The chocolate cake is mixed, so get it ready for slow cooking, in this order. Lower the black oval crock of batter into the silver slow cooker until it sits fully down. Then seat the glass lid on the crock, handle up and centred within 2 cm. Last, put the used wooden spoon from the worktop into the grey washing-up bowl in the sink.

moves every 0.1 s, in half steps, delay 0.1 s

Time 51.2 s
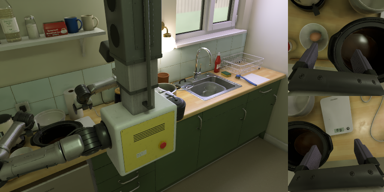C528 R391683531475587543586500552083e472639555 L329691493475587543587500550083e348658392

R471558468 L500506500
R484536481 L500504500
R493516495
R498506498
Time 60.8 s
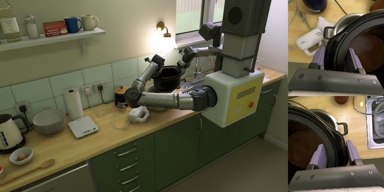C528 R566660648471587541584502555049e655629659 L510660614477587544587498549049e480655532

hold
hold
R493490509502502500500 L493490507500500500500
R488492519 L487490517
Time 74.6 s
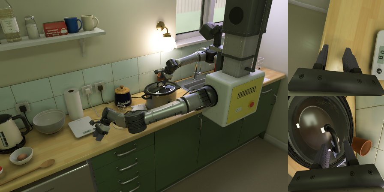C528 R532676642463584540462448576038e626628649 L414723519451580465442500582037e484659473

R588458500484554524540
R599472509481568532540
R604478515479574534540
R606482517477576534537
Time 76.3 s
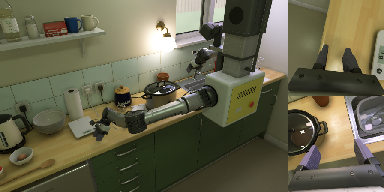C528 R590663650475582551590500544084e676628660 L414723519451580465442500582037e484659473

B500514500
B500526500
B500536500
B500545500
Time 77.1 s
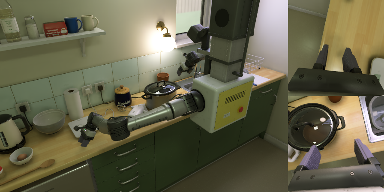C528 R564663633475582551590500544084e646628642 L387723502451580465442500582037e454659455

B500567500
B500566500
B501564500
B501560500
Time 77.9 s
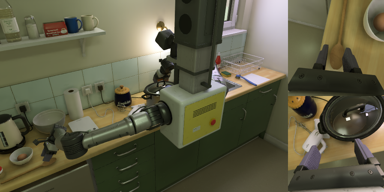C528 R517663605475582551590500544084e603628616 L341722473451580465442500582037e411659429

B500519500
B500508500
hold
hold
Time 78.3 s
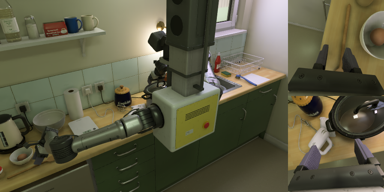C528 R512663603475582551590500544084e598628614 L336722471451580465442500582037e407659426

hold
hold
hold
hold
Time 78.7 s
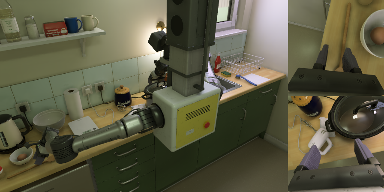C528 R513663603475582551590500544084e599628614 L337723471451580465442500582037e407659426

L501502514
L501506530
L502516542
L502528540
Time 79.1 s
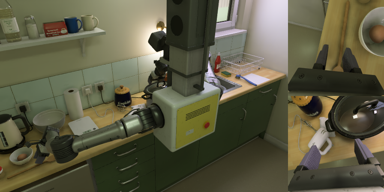C528 R513663603475582551590500544084e599628614 L337724477451580465442500582037e406662430

L500536524
L501538510
L500534500
L500528500500500500462
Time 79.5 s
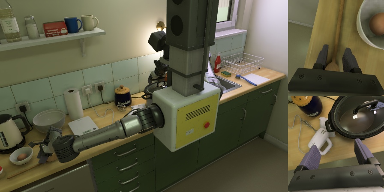C528 R513663603475582551590500544084e598628614 L337732480451580465442500582037e405666434

L500516500
hold
hold
hold
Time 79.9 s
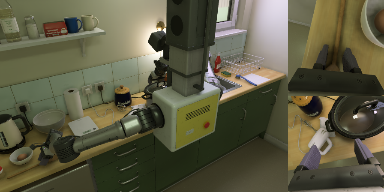C528 R513663603475582551590500544084e599628614 L337734480451580465442500581034e405667435

hold
hold
hold
hold
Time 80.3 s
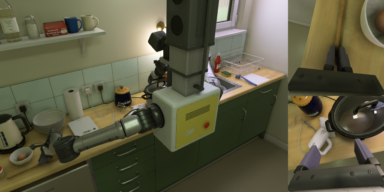C528 R513663603475582551590500544084e599628614 L337734480451580465442500581009e405667435

hold
L502502500
L502490500
L506472501
L509438505
L515412511500504500500
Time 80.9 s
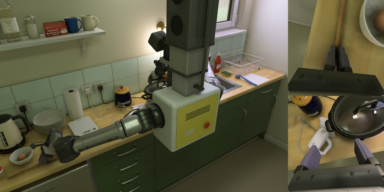C528 R513663603475582551590500544084e599628614 L338729480451580465442500582009e405664433

L530402519500516498500
L547402530500530498500
L564412542500546500500
L579422553500558500500
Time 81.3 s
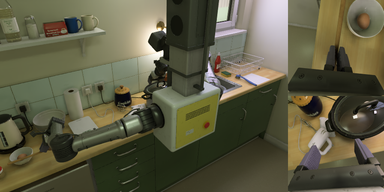C528 R513663603475582551590500544084e599628614 L348706487445580476461500592009e407656425

L592438562500570498500
L598448568500576498500
L603454569500580498500
L607456569500580498500
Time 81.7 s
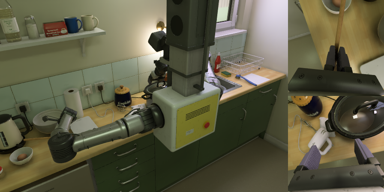C528 R513663603475582551590500544084e599628614 L366695499440580504507501600009e410649417

L609460569500580498500
L613462570502582498500
L614468568500582498500
L616472566500582498500
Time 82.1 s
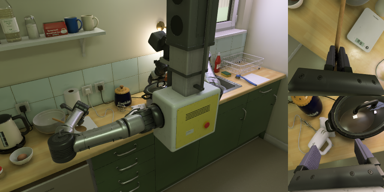C528 R513663603475582551590500544084e599628614 L390686514453581537563501578009e411647415

L620478566502582498500
L622480563502582498500
L624484563500582498500
L626490561500582498500e470532567
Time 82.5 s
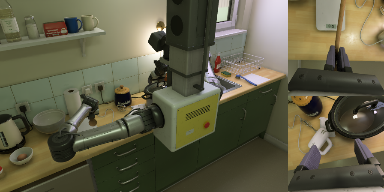C528 R513663603475582551590500544084e598628614 L415681527483581556596501529009e408652423

L626492559502582498500
L623492555502580500500
L615494550500574500500
L600494543500564498500
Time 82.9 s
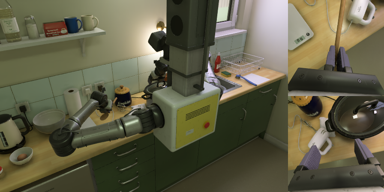C528 R513663603475582551590500544084e598628614 L442680539517581556595501470009e402659443

L571496530500546498500
L544498518500528500500
L519498506500514500500
L504500502
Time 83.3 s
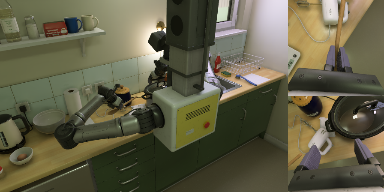C528 R513663603475582551590500544084e598628614 L456679545534581548582500442009e401663455

L500500500
hold
B500499500
B500497499
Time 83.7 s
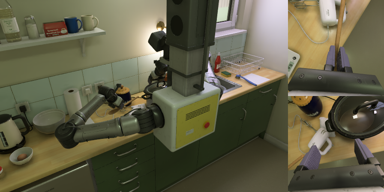C528 R513663603475582551590500544084e599628614 L456679545534581548581500442009e401663455

B500492497
B500485495
B500479494
B500474492
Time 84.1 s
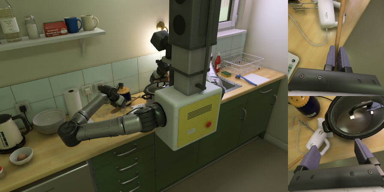C528 R519663606476582551590500543084e605628616 L462679549535581547581500441009e405663460

B500468490
B500463488
B501457486
B502453485
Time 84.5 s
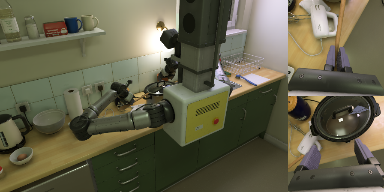C528 R540663617478582552592500539084e623628622 L480679562537581546578500437009e418663473

B502448483
B503444482
B504441481
B505437480
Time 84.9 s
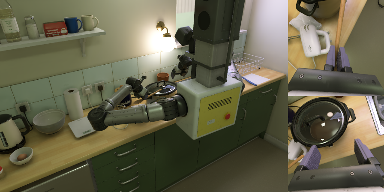C528 R564663629480582553594500534084e651628632 L502679578539581544575500434009e438663494

B507434479
B508431478
B509430477
B511429477
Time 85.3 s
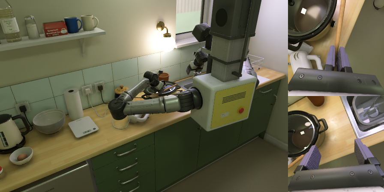C528 R603663648484582554596500527084e685628643 L536679602542581541570500428009e463663519

B512428477
B513428477
B514428477
B516429477
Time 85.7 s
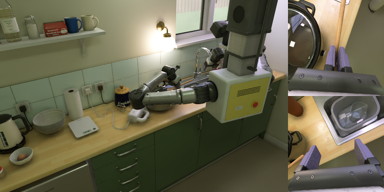C528 R634663664488582555598500521084e720628654 L565679621544581538565500424009e490663546

B517431477
B517432477
B518435478
B519438479
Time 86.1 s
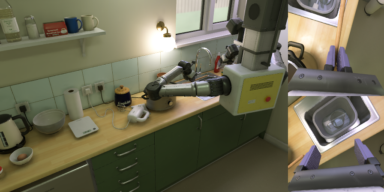C528 R669663680492582556599500515084e754628664 L597679642547581535560500420009e517663573

B518441481
B518444482
B518449483
B517454484
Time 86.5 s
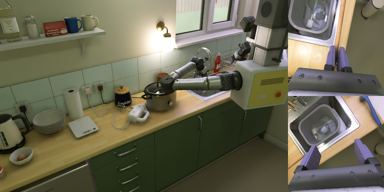C528 R698662693495582556600500509084e782628672 L624679659549581532555500417009e540663594

B516458485
B514462487
B513467489
B512473490
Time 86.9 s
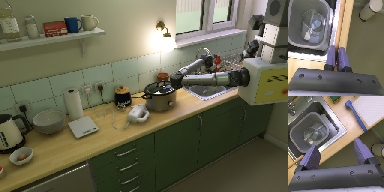C528 R719663701497582557600500505084e802628678 L644679671550581530552500414009e557663610

B509479492
B507484494
B505489496
B502494498
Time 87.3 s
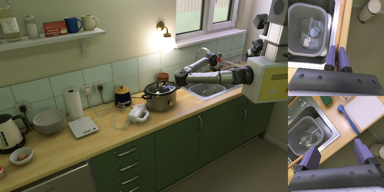C528 R728662706498582557600500503084e810628680 L653679677551581529550500413009e565663617

hold
hold
hold
hold
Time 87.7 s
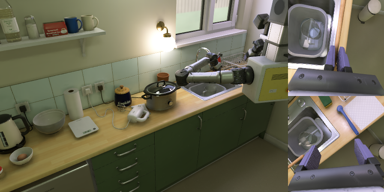C528 R728663706498582557600500503084e811628680 L652679677551581529550500413009e565663617

L500502502
L493508511
L486516523496500502500
L472532543494498505500
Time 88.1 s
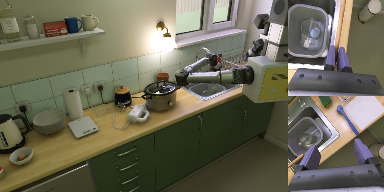C528 R728663706498582557600500503084e811628680 L651681679550582528550499413009e565664617

L461548562493498507500
L452556573491498509500
L451560577491498509500
L449560579493498509500
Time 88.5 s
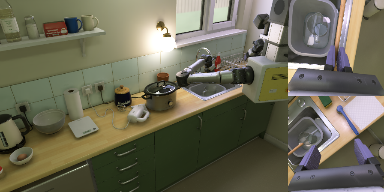C528 R728663706498582557600500503084e811628680 L640694696545586522551496414009e568669622

L449560579493498509500
L449562581491498511500
L449562579491498511500
L453562578491498509500
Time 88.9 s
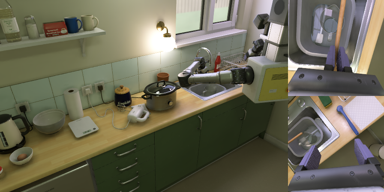C528 R728663706498582557600500503084e811628680 L630706711539590517552494415009e574673631

L457564576491498509500
L474570567491498511500
L491574553491498511500
L508578539491498511500
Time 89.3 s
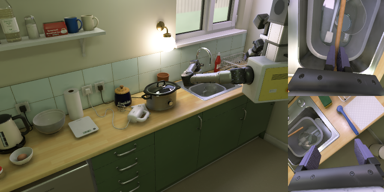C528 R728663706498582557600500503084e811628680 L624721725533594510554490416009e584678642

L519578530491498509500
L520572522495498507500
L518564517496498504500
L513560511
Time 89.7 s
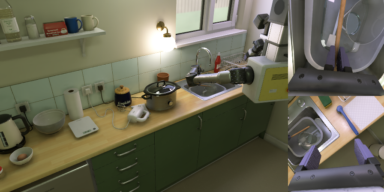C528 R728663706498582557600500503084e811628680 L628738731528596505555488418009e593683649

L513556509500500502500
L511554507500500502500
L509556505
L506548503
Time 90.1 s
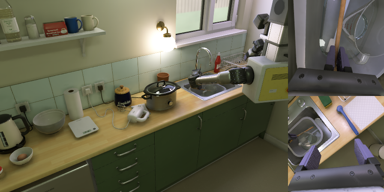C528 R728663706498582557600500503084e811628680 L630749732527596505555489418009e599688652

L504540502
L502532502
L500524500
L500512500
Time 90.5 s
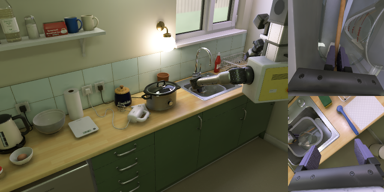C528 R729663706498582557600500503084e811628680 L631757732527596505556489418009e602691652

hold
hold
hold
hold
